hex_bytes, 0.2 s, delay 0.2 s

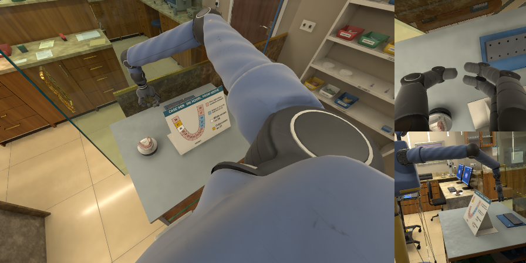R -318 730 796, 5 99 13, 96 -9 26, 11, tips 0 -17 158, 15 16 160, -15 16 160. Base. Head -45 52. Camera 1725, 0 79 61, 100 0 0

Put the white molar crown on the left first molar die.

8A29E48847CA833845EE1800800800800800800800800800800800800800800
